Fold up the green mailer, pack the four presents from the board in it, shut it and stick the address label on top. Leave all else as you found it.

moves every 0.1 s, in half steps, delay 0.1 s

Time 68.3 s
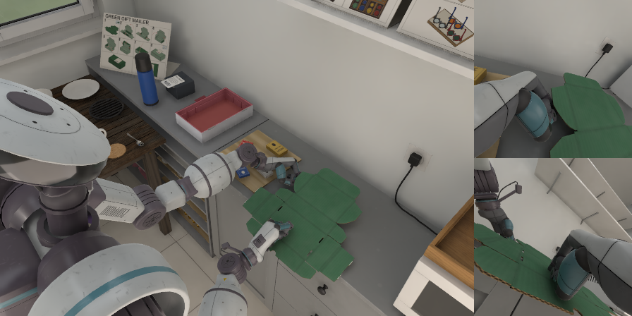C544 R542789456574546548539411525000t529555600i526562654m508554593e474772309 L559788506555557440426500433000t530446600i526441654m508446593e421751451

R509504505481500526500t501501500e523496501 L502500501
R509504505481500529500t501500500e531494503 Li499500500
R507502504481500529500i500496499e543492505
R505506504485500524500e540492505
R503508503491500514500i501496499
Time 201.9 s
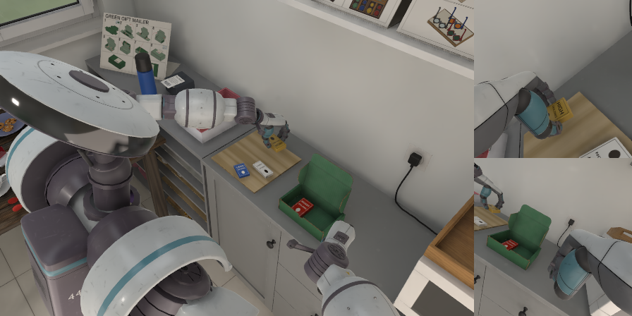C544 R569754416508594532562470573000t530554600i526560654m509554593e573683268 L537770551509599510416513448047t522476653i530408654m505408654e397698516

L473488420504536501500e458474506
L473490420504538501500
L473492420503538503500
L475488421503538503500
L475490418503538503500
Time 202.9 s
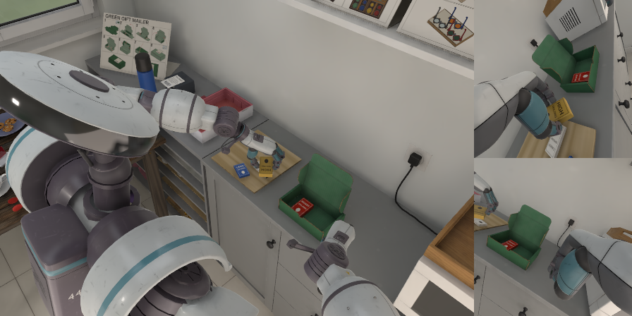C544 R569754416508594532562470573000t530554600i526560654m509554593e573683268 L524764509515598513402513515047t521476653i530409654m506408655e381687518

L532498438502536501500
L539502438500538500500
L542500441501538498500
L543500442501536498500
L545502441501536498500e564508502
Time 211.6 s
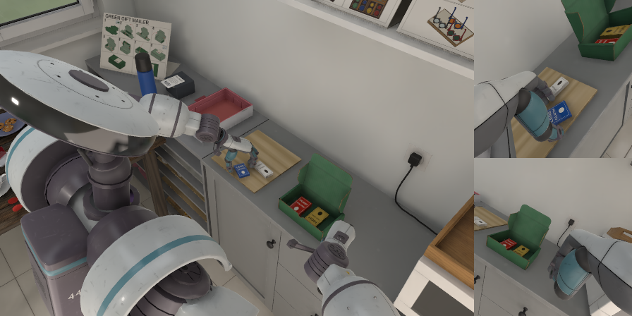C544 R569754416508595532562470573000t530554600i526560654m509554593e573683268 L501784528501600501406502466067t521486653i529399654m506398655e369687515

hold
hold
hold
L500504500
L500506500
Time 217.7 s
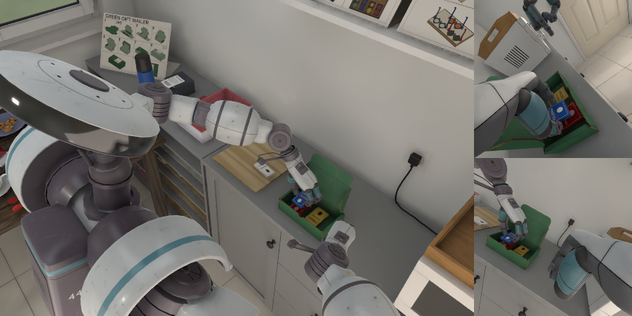C544 R569754416508594532562470573000t530554600i526560654m509554593e573683268 L557776480514599509434502575041t522475653i530414654m506413654e428694515

hold
hold
hold
hold
hold
L500502500
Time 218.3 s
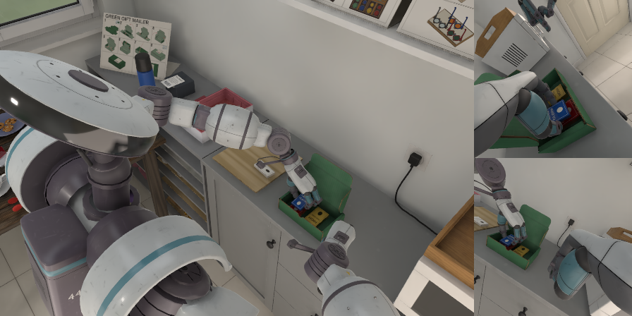C544 R569754416508594532562470573000t530554600i526560654m509554593e573683268 L557779480514598510434502575041t522475653i530414654m506413654e428696514

L500504500
L500506500
L500506500
L500506500
L500508500
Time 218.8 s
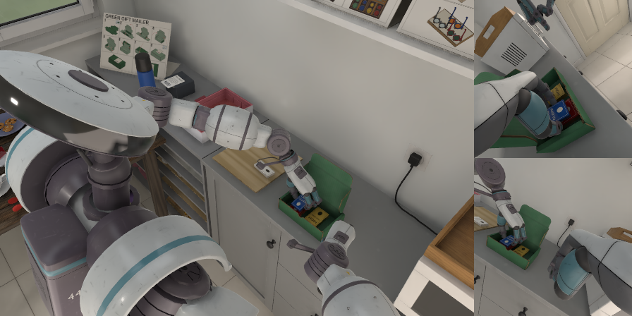C544 R569754416508594532562470573000t530554600i526560654m509554593e573683268 L557780480514598510434502575041t522475653i530414654m506413654e428697514

L500508500
L500508500
L500500500
hold
hold
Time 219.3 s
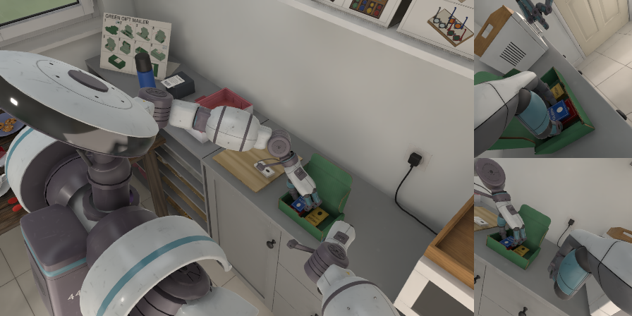C544 R569754416508595532562470573000t530554600i526560654m509554593e573683268 L557781480514598510434502575041t522475653i530414654m506413654e428697513

hold
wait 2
L500500500500502500500t501493499i499505499m500502500
Lt500497500i500502500m500501500
Lt500501500i500499500m500499500
L499494502
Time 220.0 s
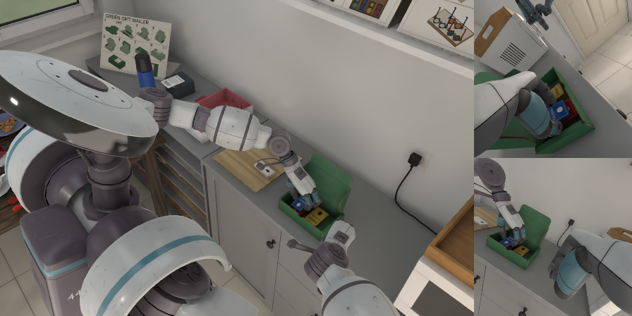C544 R569754416508594532562470573000t530554600i526560654m509554593e573683268 L557781480514598510434502576042t522476653i530413655m506413655e428697513

L499468502t500501500i500499500m500499500
L496438499t500501500i500499500m500499500
L475422492t500503500i500497500m500497500
L455430488t500503500i500497500m500497500e455458522
L465456492t500502500i500496500m500496500
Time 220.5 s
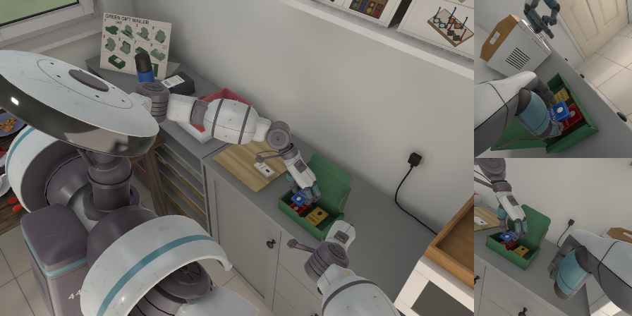C544 R569754416508594532562470573000t530554600i526560654m509554593e573683268 L555770479515598510434502575047t522478653i530411655m506411654e424692516

L486484498t500499500i500497500
Lm500498500
hold
hold
hold
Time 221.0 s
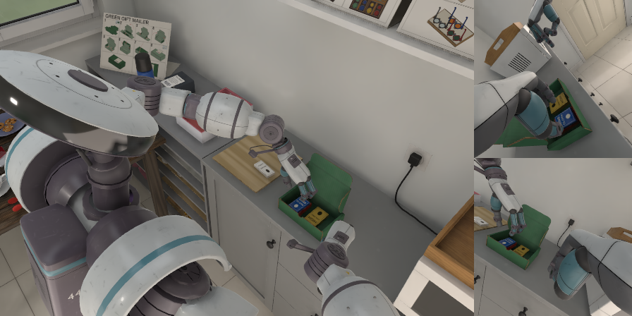C544 R569754416508594532562470573000t530554600i526560654m509554593e573683268 L550764478514598510434502575051t522478653i530407655m506407655e420689518

L498498499
hold
hold
hold
L457500511501496498500t500502500i500496500m500497500
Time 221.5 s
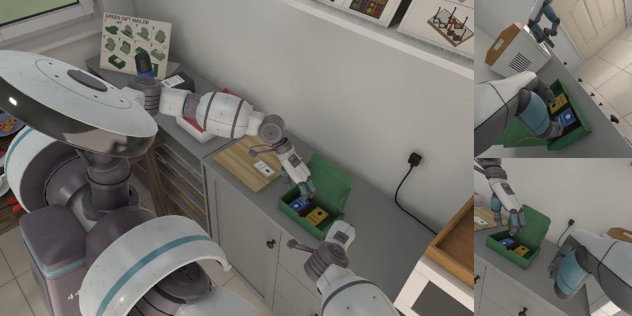C544 R569754416508594532562470573000t530554600i526560654m509554593e573683268 L550764478514598510434502575051t522478653i530407655m506407655e420689518

L415498523503492497500
L405496545501480498500
L421494559500472500500m500499500
L447498557497470500500t500501500e432478506
L469500547496472502500
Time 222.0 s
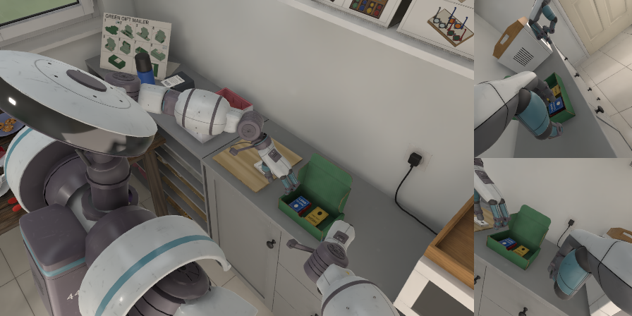C544 R569753416508594532562470573000t530554600i526560654m509554593e572682268 L533763487514598513425502566056t522480653i530403655m506404655e400686520

L476500540497474503500
L475500536499474502500
L479500532497474500500
L486500530497474500500
L494500529497474500500
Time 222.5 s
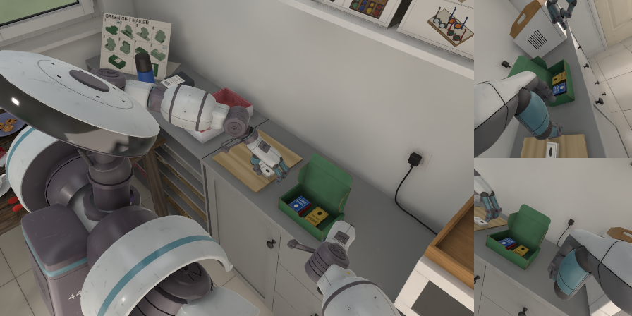C544 R569754416508594532562470573000t530554600i526560654m509554593e573683268 L525763498510599513411503545057t522481653i530403655m506403655e390683520

L497502529497472500500
L497504529497468500500
L497504529497466500500
L498504530497466500500
L498504530497466500500
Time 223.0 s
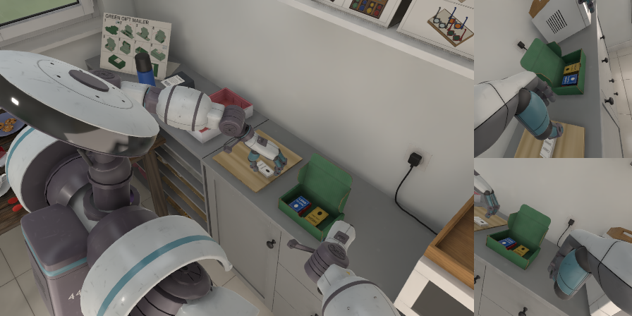C544 R569754416508594532562470573000t530554600i526560654m509554593e573683268 L524764506506599512402503518057t522481653i530403655m506403655e386684520

L500504531497466500500
L500504531494466500500
L500506528494466500500e501508498
L498504527497468500500e501506498
L498506527499472502500
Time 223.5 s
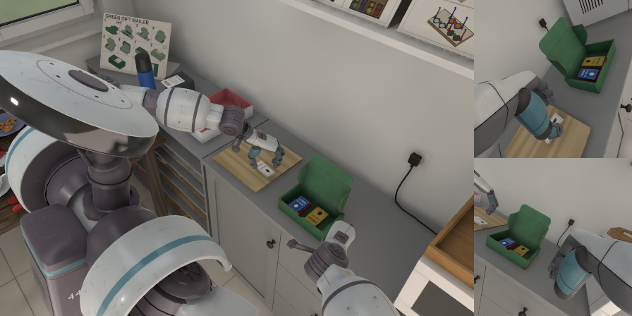C544 R569754416508594532562470573000t530554600i526560654m509554593e573683268 L524765514502600508401503486057t522481653i530403655m506403655e385687519

L499506526497474500500
L499510526497474500500
L498510527498474499500
L499512526498476499500
L500514528497476500500
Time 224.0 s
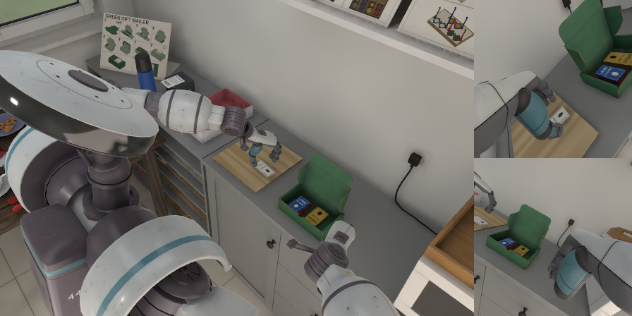C544 R569754416508594532562470573000t530554600i526560654m509554593e573683268 L523767521500600506408502461057t522481653i530403655m506403655e386690518

L499520538496472499500
L498526546497470497500
L497520531498480499500
hold
L500500500
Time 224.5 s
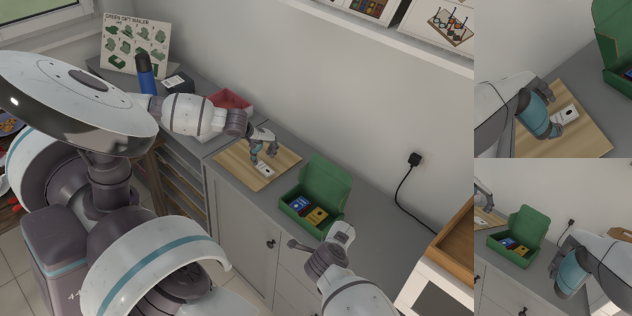C544 R569754416508595532562470573000t530554600i526560654m509554593e573683268 L523772530500600502419501441057t522481653i530403655m506403655e388694517

hold
hold
hold
L503500500
hold
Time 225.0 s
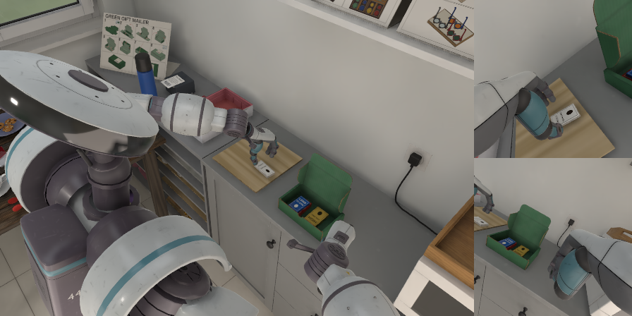C544 R569754416508594532562470573000t530554600i526560654m509554593e573683268 L523772530500600502420501441057t522481653i530403655m506403655e388694517

hold
hold
L507530498498502499500e510508498
L512560495498506499500e516520493
L508566496e515526492
L503548500e508520494
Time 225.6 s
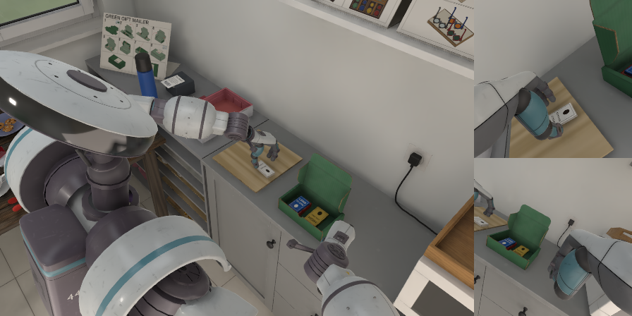C544 R569754415508595532562470573000t530554600i526560654m509554593e572683268 L525778529500600502418501442057t522481653i530403655m506403655e390696516

L500528500
hold
hold
hold
hold
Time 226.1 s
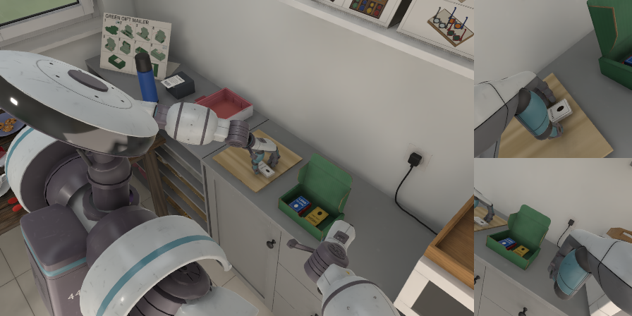C544 R569753416508594532562470573000t530554600i526560654m509554593e573683268 L525785529501600502418502443057t522481653i530403655m506403655e392699515

hold
Lt500496500i500504500m500504500
Lt500493500i500507500m500507500
Lt500490500i500510500m500510500
Lt500489500i500511500m500511500
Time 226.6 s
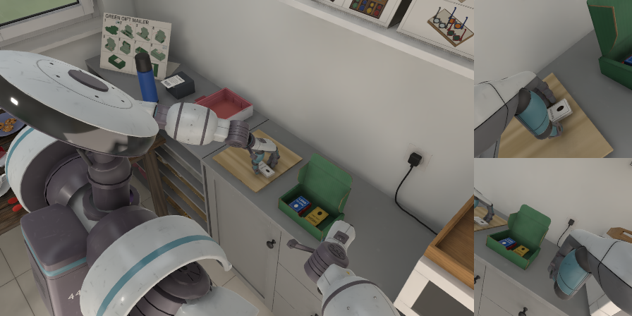C544 R569754416508594532562470573000t530554600i526560654m509554593e573683268 L525785529501600502418502443051t522478653i530407655m506407655e392699515

Lt500489500i500511500m500511500
Lt500501500i500501500m500501500
Lt500495499i499503499m500501499
Lt501488497i499507498m500502498
Lt501483496i500510497m500505498
hold
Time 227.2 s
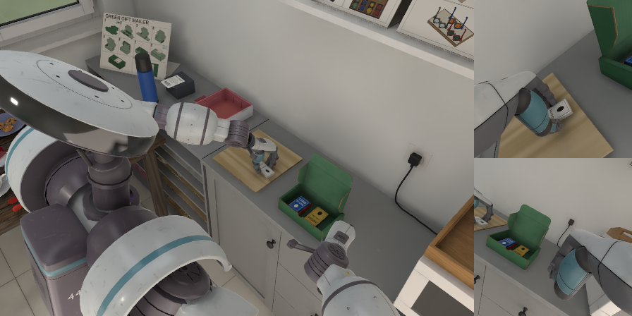C544 R569754416508594532562470573000t530554600i526560654m509554593e573683268 L525785529501600502418501443035t522470653i530415655m506415655e392699515

L500500500t501483496i500512497m500507498
hold
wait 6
L500480500
L501444498
L501426493501506498500
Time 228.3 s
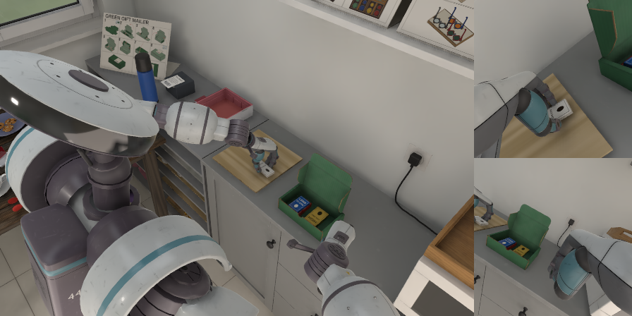C544 R569754416508595532562470573000t530554600i526560654m509554593e573683268 L525782529501600502418502443034t522470653i530415654m505415654e391699515

L500438482503516500500
L498460472503524503500
L499474467504530501500
L500482466504534501500e492476506
L498488462506536502500e494476508
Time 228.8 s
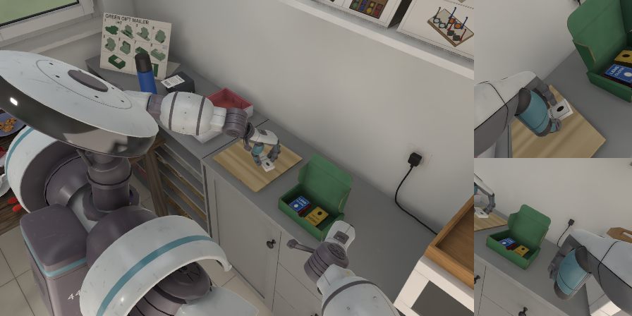C544 R569754416508594532562470573000t530554600i526560654m509554593e573683268 L525769523501600506408503460034t522470653i530415654m505415654e388692517

L499486460507536501500e496478507
L498490459506536502500
L501484462504536501500
L501488462504536501500
L504490461504534501500
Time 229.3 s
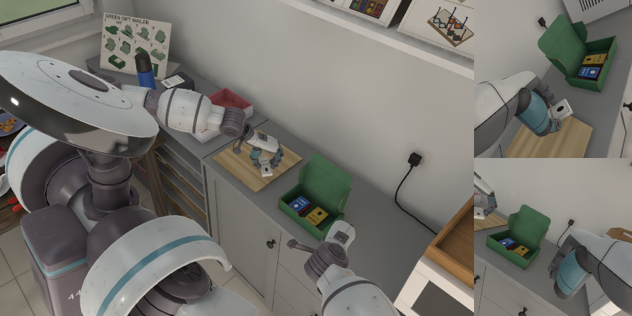C544 R569753416508594532562470573000t530554600i526560654m509554593e573683268 L525766513502599511400503493034t522470653i530415654m505415654e387687519

L505492463504532501500
L508492465503530500500
L509494468502526501500
L509496471502522501500
L512496471503522500500
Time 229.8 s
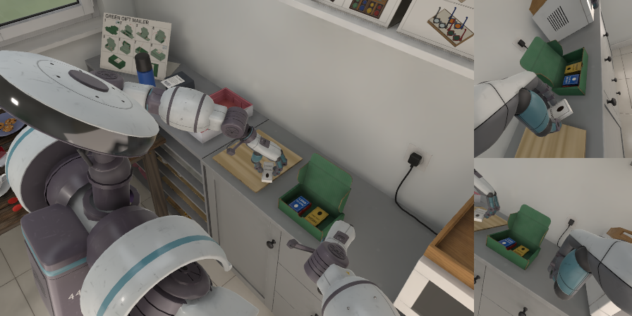C544 R569754416508594532562470573000t530554600i526560654m509554593e573683268 L526764503505599514402502520034t522470653i530415654m505415654e389684520

L513496472501522498500
L516498472500520500500
L516500472500518500500
L517500470500518500500e527496502
L524498465500524500500e534494503
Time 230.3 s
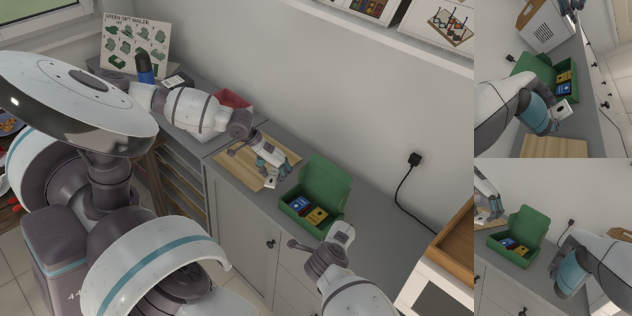C544 R569754416508595532562470573000t530554600i526560654m509554593e573683268 L530764496508599514408502539034t522470653i530415654m505415654e394684520

L533498455503532500500e546500502
L536502444503536500500e554508498
L540500443501534498500e557508498
L549498445501530498500
L559504448500526500500
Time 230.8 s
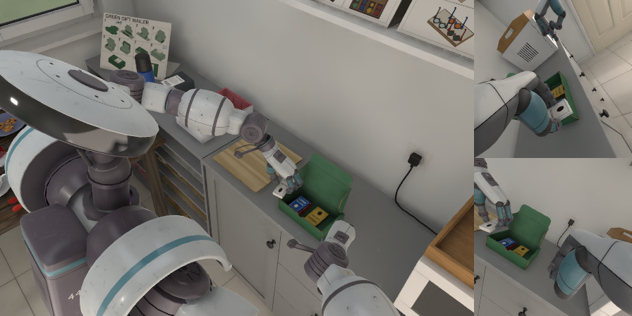C544 R569754416508594532562470573000t530554600i526560654m509554593e573683268 L540763482513598513423502564034t522470653i530415654m505415654e406685520

L573506454500520500500
L584508456499512502500e595514481
L587512458499508502500e596512476
L588512464500506500500
L569526474500504500500
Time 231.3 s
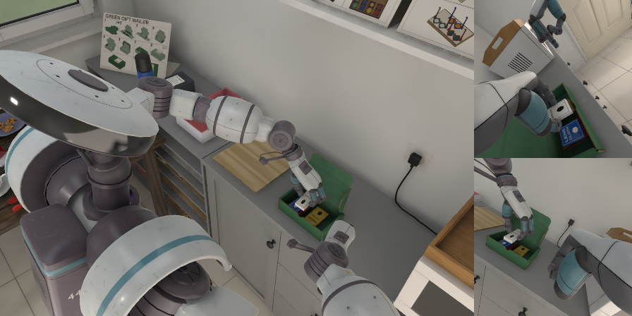C544 R569754416509594532562470573000t530554600i526560654m509554593e573683268 L561766470514598510433502574034t522470653i530415654m505415654e429689516

L540546489
L517558501
L503556505
L500538503e504516493
L499518502e501504498
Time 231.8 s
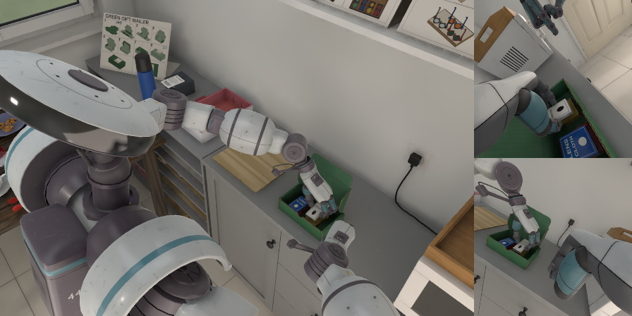C544 R569754416508595532562470573000t530554600i526560654m509554593e573683268 L569778468514599510434502575034t522470653i530415654m505415654e440696510

Le500498500
L500500500
hold
L500504500500502500500
L500504500
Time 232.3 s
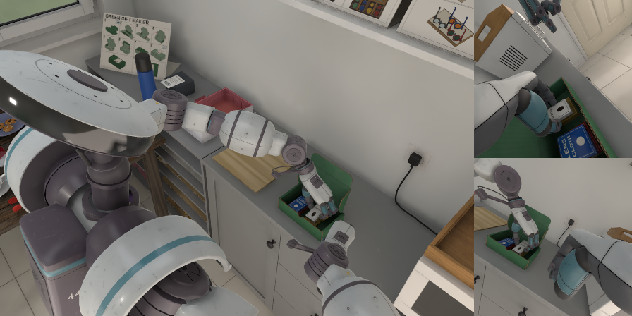C544 R569754416508594532562470573000t530554600i526560654m509554593e572682268 L569779468514598510434502575034t522470653i530415654m505415654e441697509

L500506500
L500506500
L500506500
L500508500
L500510500
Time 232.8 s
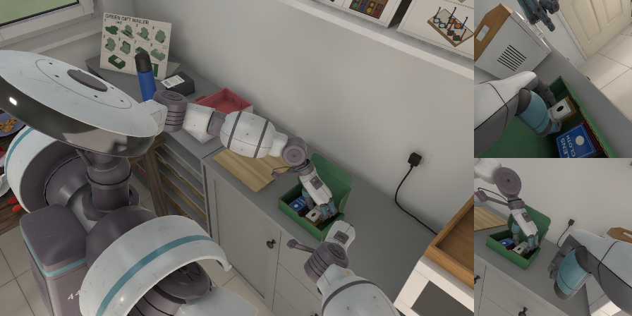C544 R569754416508594532562470573000t530554600i526560654m509554593e573682268 L569781468514598510435502576034t521470653i530415654m505415655e441698509

L499510502
hold
R500500500 L500500500
hold
L500500500
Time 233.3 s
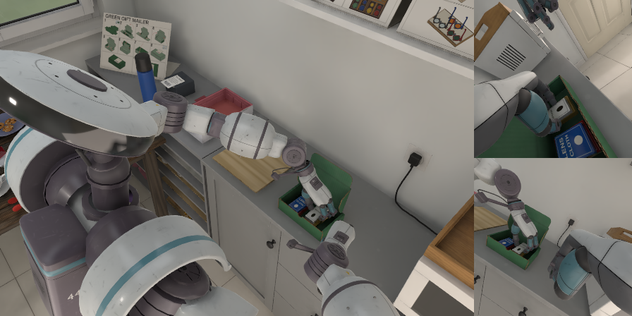C544 R569754416508594532562470573000t530554600i526560654m509554593e572683268 L569781468514598510435502576033t521470653i530415654m505417654e441698509

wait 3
Lt501486497i500509498m501504499
L500500500500498500500t500495499i500504499m500502499
Lt500501500i500499500m500499500
L500498500
L500478500i500499500m500499500
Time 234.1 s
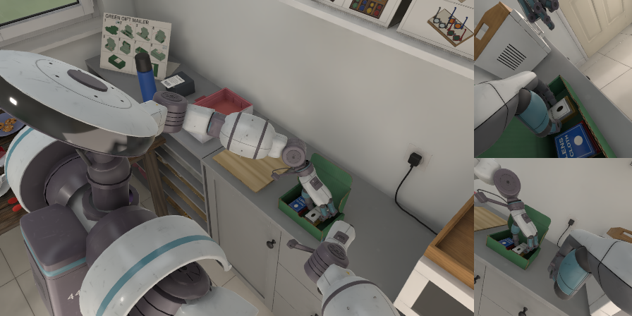C544 R569754416508594532562470573000t530554600i526560654m509554593e572683268 L569781468514598510434502575036t521472653i530414655m505416654e441698509

L498456499t500501500i500499500m500499500
L494444498t500502500i500498500m500497500
L487446494t500503500i500497500m500495500
L469448487
L456452484i500498500e462468523
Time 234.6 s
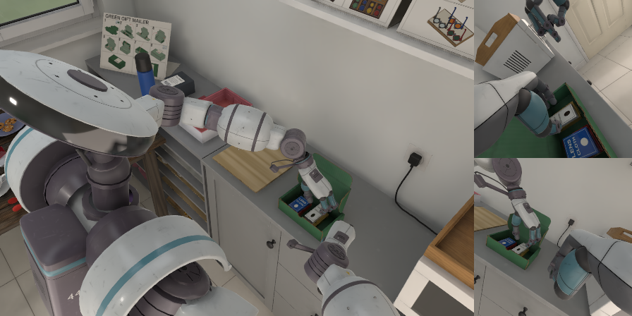C544 R569754416508594532562470573000t530554600i526560654m509554593e572682268 L567770467514598510434502575042t521474653i530411655m505412654e438694512

L467470490
hold
hold
hold
hold
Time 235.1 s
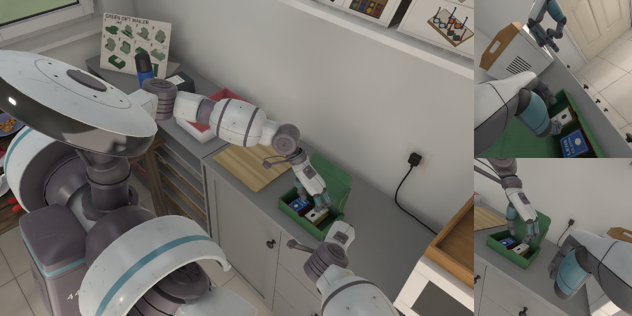C544 R569754416508594532562470573000t530554600i526560654m509554593e572683268 L561765466514598510434502575044t521474653i530410655m505410654e433690515

hold
hold
hold
L500500500
hold
hold
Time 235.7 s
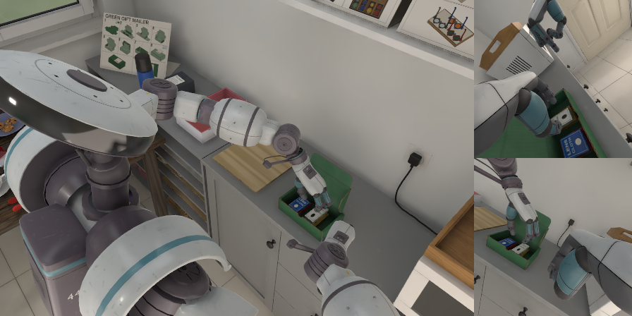C544 R569754416508594532562470573000t530554600i526560654m509554593e572682268 L561765466514598510434502575044t521474653i530410655m505410654e433690515

hold
Re494512495
Re486526491
Re485532490
Re484532491
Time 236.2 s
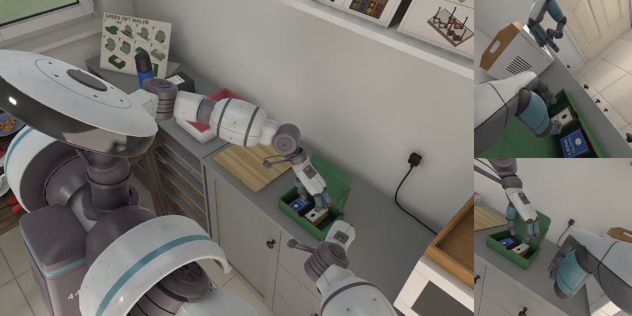C544 R569754416508595532562470573000t530554600i526560654m509554593e571685267 L561764466514598510434502575044t521474653i530410655m505410654e433689515

Re482534490
Re481534492
Re481536492
Re480536493
R499500502e480538493
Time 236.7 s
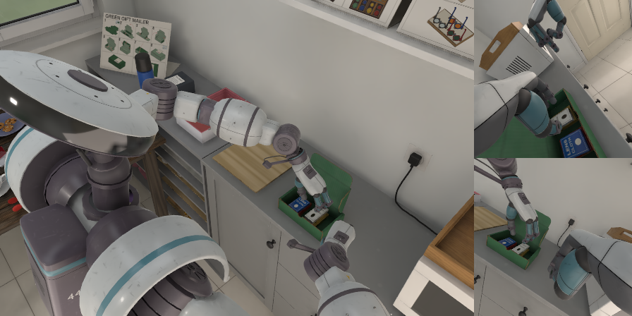C544 R569754415508595532562470573000t530554600i526560654m509554593e567694265 L561765466514598510434502575044t521474653i530410655m505410654e433690515

Re477538493
Re475540495
Re474540494
Re473544495
Re471546497
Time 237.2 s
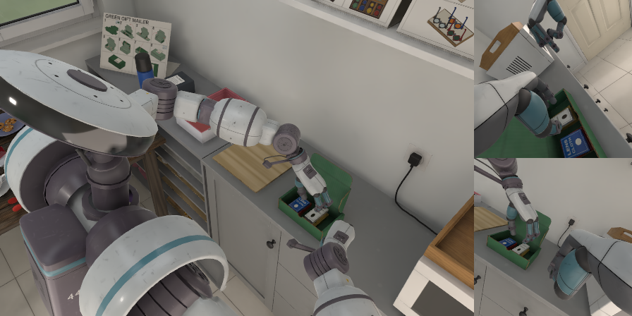C544 R569754416508595532562470573000t530554600i526560654m509554593e560704263 L561765466514598510434502575044t521474653i530410655m505410654e433689515

R499500502e467548499
Re466550500
Re463550503
Re461554503
Re458554506
